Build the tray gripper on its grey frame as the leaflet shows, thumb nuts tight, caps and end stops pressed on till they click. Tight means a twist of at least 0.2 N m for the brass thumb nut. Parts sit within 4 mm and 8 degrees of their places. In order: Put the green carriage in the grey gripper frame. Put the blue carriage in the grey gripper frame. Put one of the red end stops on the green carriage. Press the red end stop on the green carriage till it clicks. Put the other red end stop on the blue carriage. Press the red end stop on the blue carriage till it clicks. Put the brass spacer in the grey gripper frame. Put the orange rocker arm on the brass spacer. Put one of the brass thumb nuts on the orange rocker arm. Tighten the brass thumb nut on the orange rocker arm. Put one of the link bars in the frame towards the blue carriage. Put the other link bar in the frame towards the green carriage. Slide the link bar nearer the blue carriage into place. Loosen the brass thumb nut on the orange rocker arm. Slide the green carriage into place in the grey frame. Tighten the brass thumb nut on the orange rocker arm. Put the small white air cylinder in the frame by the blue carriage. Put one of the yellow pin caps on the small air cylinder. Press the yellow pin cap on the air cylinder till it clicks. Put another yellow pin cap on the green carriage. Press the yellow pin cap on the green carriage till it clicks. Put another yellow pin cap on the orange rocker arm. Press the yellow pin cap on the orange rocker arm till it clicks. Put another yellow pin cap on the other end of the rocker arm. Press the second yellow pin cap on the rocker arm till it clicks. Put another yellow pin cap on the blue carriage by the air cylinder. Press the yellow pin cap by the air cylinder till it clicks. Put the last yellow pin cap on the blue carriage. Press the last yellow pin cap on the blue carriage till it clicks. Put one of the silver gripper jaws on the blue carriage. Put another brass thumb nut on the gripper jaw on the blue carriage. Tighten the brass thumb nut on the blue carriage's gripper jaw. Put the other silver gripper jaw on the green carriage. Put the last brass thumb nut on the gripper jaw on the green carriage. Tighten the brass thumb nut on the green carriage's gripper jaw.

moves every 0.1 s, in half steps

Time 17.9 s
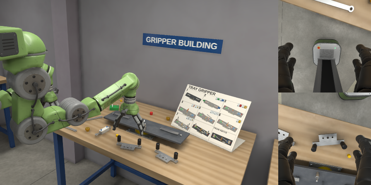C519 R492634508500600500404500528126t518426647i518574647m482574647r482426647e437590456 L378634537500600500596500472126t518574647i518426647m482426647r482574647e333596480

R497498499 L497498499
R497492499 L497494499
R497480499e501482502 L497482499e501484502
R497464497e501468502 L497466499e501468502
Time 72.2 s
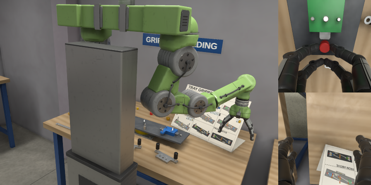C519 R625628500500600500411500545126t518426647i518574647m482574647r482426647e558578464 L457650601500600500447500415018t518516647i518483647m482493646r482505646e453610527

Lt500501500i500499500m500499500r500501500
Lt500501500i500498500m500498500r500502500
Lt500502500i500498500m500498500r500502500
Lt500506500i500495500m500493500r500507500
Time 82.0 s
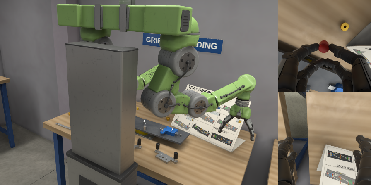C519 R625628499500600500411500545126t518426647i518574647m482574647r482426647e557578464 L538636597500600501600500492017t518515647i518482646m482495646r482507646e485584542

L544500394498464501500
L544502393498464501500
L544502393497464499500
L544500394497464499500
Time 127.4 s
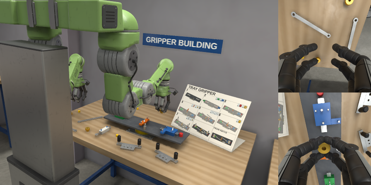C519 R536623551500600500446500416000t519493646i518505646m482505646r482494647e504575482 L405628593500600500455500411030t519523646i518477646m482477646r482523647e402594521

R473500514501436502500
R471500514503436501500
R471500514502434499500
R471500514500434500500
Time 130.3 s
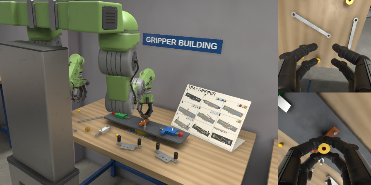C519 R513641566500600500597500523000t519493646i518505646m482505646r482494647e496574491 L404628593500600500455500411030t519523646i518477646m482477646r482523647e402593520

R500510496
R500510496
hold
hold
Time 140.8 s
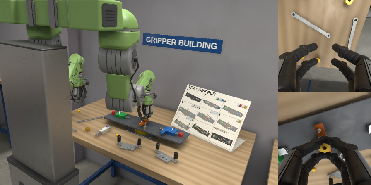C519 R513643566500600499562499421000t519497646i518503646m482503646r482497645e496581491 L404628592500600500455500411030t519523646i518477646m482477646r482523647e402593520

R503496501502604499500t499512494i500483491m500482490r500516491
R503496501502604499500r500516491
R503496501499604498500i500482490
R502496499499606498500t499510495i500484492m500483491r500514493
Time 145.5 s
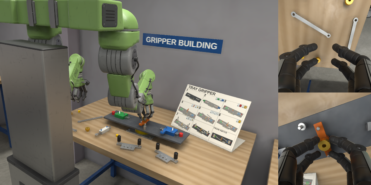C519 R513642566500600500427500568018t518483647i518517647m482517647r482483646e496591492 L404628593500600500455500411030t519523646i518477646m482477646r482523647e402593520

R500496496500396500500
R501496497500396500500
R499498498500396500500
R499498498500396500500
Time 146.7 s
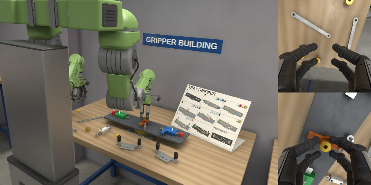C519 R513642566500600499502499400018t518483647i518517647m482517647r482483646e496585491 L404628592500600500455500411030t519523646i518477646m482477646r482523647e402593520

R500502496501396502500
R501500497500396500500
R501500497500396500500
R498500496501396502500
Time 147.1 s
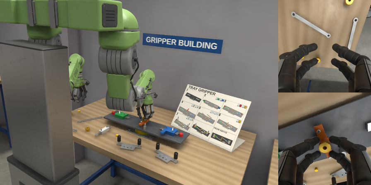C519 R513643566500600499572499430018t518483647i518517647m482517647r482483646e496582491 L404628592500600500455500411030t519523646i518477646m482477646r482523647e402593520

R498500496501396502500
R501500497502394499500e500480500 Le501502502
R501500497503396501500
R501500497501408502500
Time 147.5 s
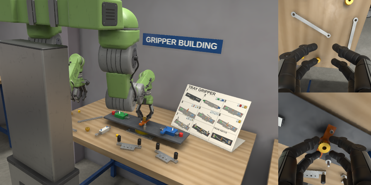C519 R513643566500600500600500501018t518483647i518517647m482517647r482483646e496579491 L404628592500600500454500411030t519523646i518477646m482477646r482523647e402593520

R500502496500428500500
R501498497500444500500
R501500497500450500500
R501498497500460500500
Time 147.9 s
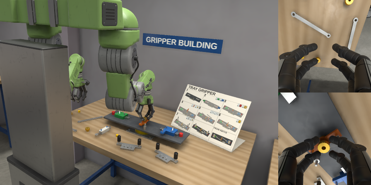C519 R513643566500600500589500546018t518483647i518517647m482517647r482483646e496577491 L404628592500600500455500411030t519523646i518477646m482477646r482523647e402593520

R500498496500478500500
hold
hold
hold
Rt500505500i500495500m500495500r500505500
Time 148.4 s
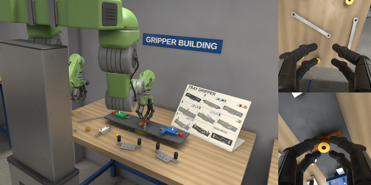C519 R513643566500600499584500555018t518483647i518517647m482517647r482483646e496575491 L404628592500600500455500411030t519523646i518477646m482477646r482523647e402593520

hold
Rt500505500i500495500m500495500r500505500
Rt500505500i500495500m500495500r500505500
Rt500505500i500495500m500495500r500505500
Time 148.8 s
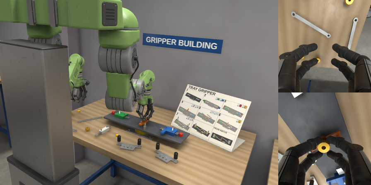C519 R513643566500600499584500555007t518489647i518512647m482512647r482488647e496575491 L404628593500600500455500411030t519523646i518477646m482477646r482523647e402593520

Rt500505500i500495500m500495500r500501500
Rt500506500i500495500m500494500r500499500
Rt500503498i500497498m500496498r500505498
Rt500507496i500490495m500490495r500513495
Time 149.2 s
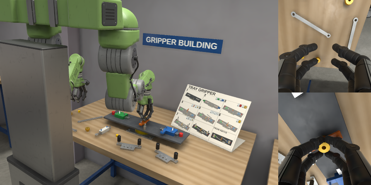C519 R513643566500600499584500555000t518493647i518507647m482507647r482489647e496575491 L404628592500600500455500411030t519523646i518477646m482477646r482523647e402593520

Rt500509495i500487493m500487493r500517493
R499500498500520500500t500510496i500487494m500487494
R499500498500560500500t500510496i500487494r500514494
R499500498502592499500t500510495i500486493m500487493r500515493
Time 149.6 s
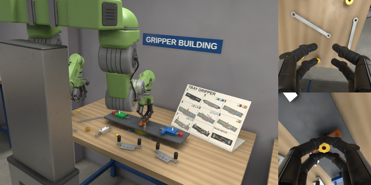C519 R513643566500600499593500537000t519494646i518506645m482505645r482493646e496576491 L404628592500600500455500411030t519523646i518477646m482477646r482523647e402593520

R500500500502604499500t500511494i500484492m500485492r500517492
R500500500500606500500t500513494i500482491m500483491r500518491
R502500499500606500500
R500500500500606500500r500518491
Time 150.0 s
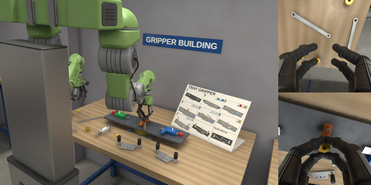C519 R513644566500600500592500462000t519495646i518506645m482505645r482494646e496579491 L404628592500600500455500411030t519523646i518477646m482477646r482523647e402593520

R500500500500606500500
R503500501499604498500m500482491
R503500501499606498500r500518491
R502500499502606499500
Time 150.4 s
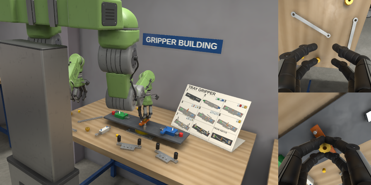C519 R513644566500600499539499408000t519495646i518506646m482505646r482494646e496582491 L404628592500600500455500411030t519523646i518477646m482477646r482523647e402593520

R502500499502606499500
R502500499500606500500
R502500499500606500500
R502500499499604498500
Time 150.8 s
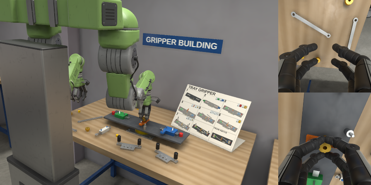C519 R513644566500600500462500407000t519495646i518506646m482505646r482495646e496585491 L404628592500600500455500411030t519523646i518477646m482477646r482523647e402593520

R502500499499604498500
R502500499500606500500
R502500499500606500500
R502500499500604500500
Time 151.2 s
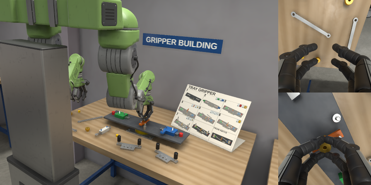C519 R513644566500600500408500460000t519495646i518506646m482505646r482495646e496587491 L404628592500600500455500411030t519523646i518477646m482477646r482523647e402593520

R502500499500606500500
R502500499500606500500
R502500499500606500500
R502500499500606500500
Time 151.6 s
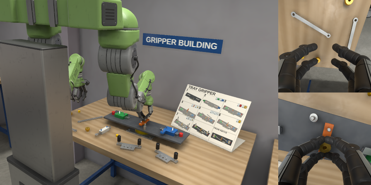C519 R513644566500600500407500537000t519495646i518506646m482505646r482495646e496589491 L404628592500600500455500411030t519523646i518477646m482477646r482523647e402593520

R502500499500606500500
R502500499500604500500
R502500499500604500500i500481490
R502500499500606500500t499513493
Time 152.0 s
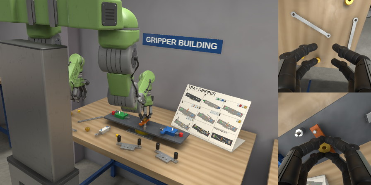C519 R513644566500600500459500591000t519495646i518506646m482505645r482494646e496591491 L404628592500600500455500411030t519523646i518477646m482477646r482523647e402593520

R502500499499606498500
R502500499499606498500
R502500499500606500500
R502500499500606500500r500517491
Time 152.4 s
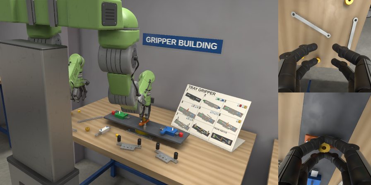C519 R513644566500600499536501593000t519495646i518505646m482502645r482496645e496592492 L404628592500600500455500411030t519523646i518477646m482477646r482523647e402593520

R501498497500606500500
R501498497502586499500
R499500498502544499500
hold
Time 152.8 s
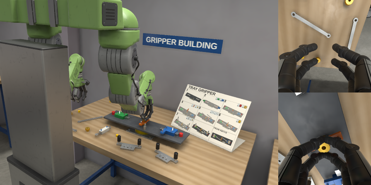C519 R513644566500600500581500558000t519495646i518505646m482502645r482496645e496593492 L404628592500600500455500411030t519523646i518477646m482477646r482523647e402593520

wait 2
Rt500511494i500483492m500487493r500515492
Rt500503497i500493496m500497497r500505496
Rt499493500i500506500m500509501r500493500
Rt499489501i500511501m500514502r500487502
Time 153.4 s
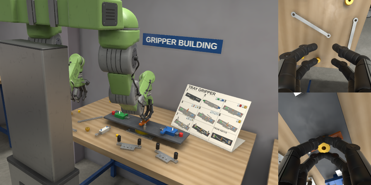C519 R513644566500600500582500558000t519491646i518507645m482505644r482494644e496593492 L405628592500600500455500411030t519523646i518477646m482477646r482523647e402593520

Ri500512502m500516503r500486503
R499498498t500493500i500509501m500512502r500487502
Rt500498500i500504501m500504501
Ri500501500r500499500
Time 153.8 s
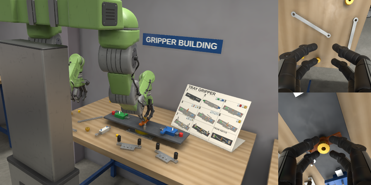C519 R513644566500600500581500558019t518483647i518517647m482518647r482480647e496593492 L404628593500600500455500411030t519523646i518477646m482477646r482523647e402593520

R500498496500480500500r500502500
R501498497500440500500m500499500r500503500
R501498497500408500500
R501496497500398500500
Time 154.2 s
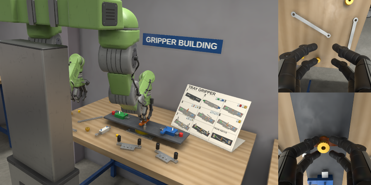C519 R513644566500600500545500589018t518483647i518517647m482517647r482483647e496592492 L404628592500600500455500411030t519523646i518477646m482477646r482523647e402593520

R501496497500396500500
R501496497500396500500
R498498496501396502500
R498498496501396502500
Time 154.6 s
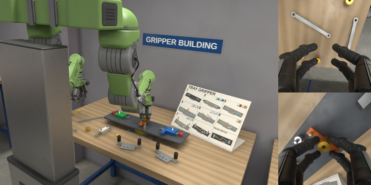C519 R513644566500600500469500595018t518483647i518517647m482517647r482483647e496591492 L404628593500600500455500411030t519523646i518477646m482477646r482523647e402593520

R501496497500396500500
R501496497500396500500
R500496496500396500500
R501496497500396500500
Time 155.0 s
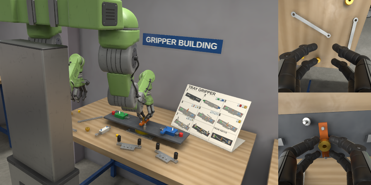C519 R513643566500600500411500546018t518483647i518517647m482517647r482483647e496590491 L404628593500600500455500411030t519523646i518477646m482477646r482523647e402593520

R501496497500394500500
R500498496500394500500
R500500496501396502500
R499498498501396502500
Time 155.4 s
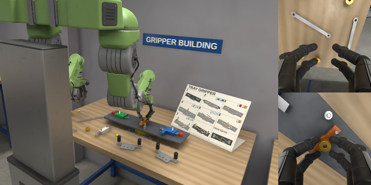C519 R513643566500600499405500470018t518483647i518517647m482517647r482483647e496588491 L404628592500600500455500411030t519523646i518477646m482477646r482523647e402593520

R501498497500396500500
R501498497502396499500
R501498497502396499500
R501498497500396500500
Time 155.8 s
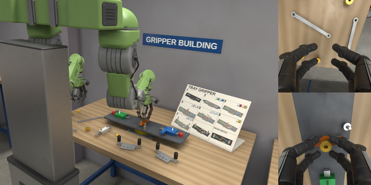C519 R513643566500600500453500412018t518483647i518517647m482517647r482483647e496586491 L404628592500600500455500411030t519523646i518477646m482477646r482523647e402593520

R498500496501396502500
R498500496501396502500
R501500497500396500500
R501500497500396500500
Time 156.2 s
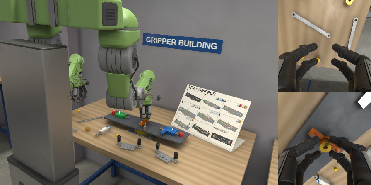C519 R513643566500600499529499404018t518483647i518517647m482517647r482483647e496584491 L404628592500600500455500411030t519523646i518477646m482477646r482523647e402593520

R501500497500396500500
R501500497503396501500
R501500497503396501500
R500500496500396500500
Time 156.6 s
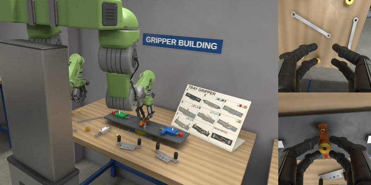C519 R513643566500600500588500452018t518483647i518517647m482517647r482483647e496582491 L404628592500600500455500411030t519523646i518477646m482477646r482523647e402593520

R500500496500396500500
R501500497501396502500
R501500497501396502500
R501500497500396500500
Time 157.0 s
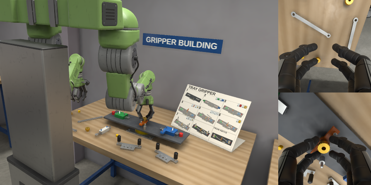C519 R513644566500600500596500528018t518483647i518517647m482517647r482483647e496579491 L404628593500600500455500411030t519523646i518477646m482477646r482523647e402593520

R498500496500416500500
R499500498500456500500
hold
hold
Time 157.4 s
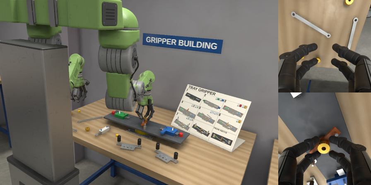C519 R513644566500600499584500554018t518483647i518517647m482517647r482483647e496577491 L404628592500600500455500411030t519523646i518477646m482477646r482523647e402593520

hold
Rt500505500i500495500m500494500r500505500
hold
Rt500505500i500495500m500494500r500505500
R500498496t500505500i500495500m500494500r500506500
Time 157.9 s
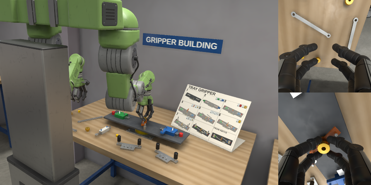C519 R513644566500600499584500554008t518488647i518512647m482511647r482487647e496577491 L404628593500600500455500411030t519523646i518477646m482477646r482523647e402593520

Rt500505500i500495500m500494500r500501500
Rt500505500i500495500m500494500
Rt500505500i500495500m500495499
Rt500503499i500497499m500495498r500506498
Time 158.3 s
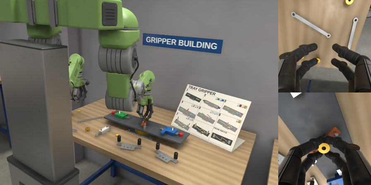C519 R513644566500600499584500554000t518493647i518507647m482507647r482488647e496577491 L404628592500600500455500411030t519523646i518477646m482477646r482523647e402593520

Rt500508496i500489495m500487494r500515495
Rt500513493i500482491m500481490r500522491
R501498497500518500500r500519492
R499498498502560499500t500510496i500487494m500486494r500514494
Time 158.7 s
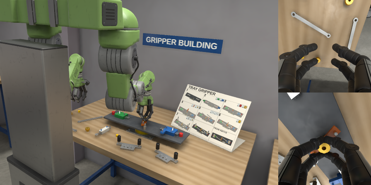C519 R513644566500600499590500545000t519494646i518505646m482504646r482493646e496577491 L404628592500600500455500411030t519523646i518477646m482477646r482523647e402593520

R500498500502592499500t500510495m500486493
R500498500500602500500i500486493m500485492r500515493
R500498500500604500500t499512494i500483492m500482491r500517492
R500498500500606500500t499513493i500482490m500481489r500519490
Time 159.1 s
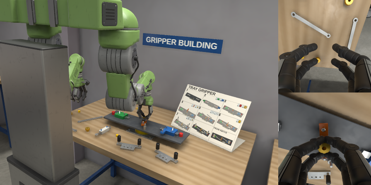C519 R513644566500600499596500471000t519495646i518505646m482504646r482493646e496580491 L404628592500600500455500411030t519523646i518477646m482477646r482523647e402593520

R500498500502606499500i500481490m500480489
R500498500501604497500t500513493
R500496500499604498500
R501498502500606500500
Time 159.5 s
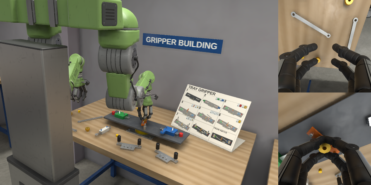C519 R513644566500600499547499412000t519495646i518505646m482504646r482494646e496583491 L404628592500600500455500411030t519523646i518477646m482477646r482523647e402593520

R503498501502606499500
R503496501502604499500
R503496501500604500500
R503498501500606500500
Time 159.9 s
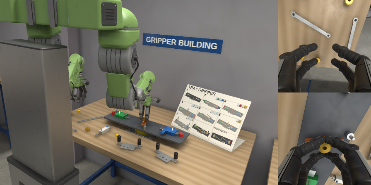C519 R513644566499600499472499404000t519495646i518506646m482504646r482494646e496585491 L404628592500600500455500411030t519523646i518477646m482477646r482523647e402593520

R503498501499606498500
R502496499499604498500
R502496499500604500500
R503498501502606499500
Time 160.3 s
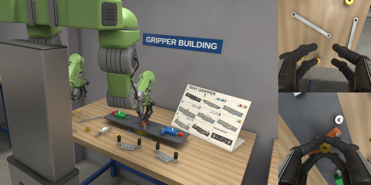C519 R513644566500600499412499452000t519495646i518506646m482504646r482494646e496587491 L404628593500600500455500411030t519523646i518477646m482477646r482523647e402593520

R503498501501606497500
R502496499499604498500
R503496501500606500500
R503498501500606500500
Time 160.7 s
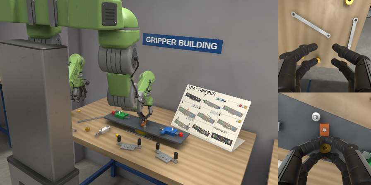C519 R513644566500600499404500528000t519497645i518504646m482504646r482494646e496589491 L404628592500600500455500411030t519523646i518477646m482477646r482523647e402593520

R502496499500604500500
R502496499500604500500
R503498501500604500500
R502498499501604497500
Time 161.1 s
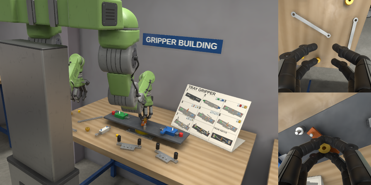C519 R513644566500600499451500587000t519496645i518504646m482504646r482494646e496591492 L404628592500600500455500411030t519523646i518477646m482477646r482523647e402593520

R502496499501604497500
R502498499500606500500
R502498499500604500500
R502498499500604500500
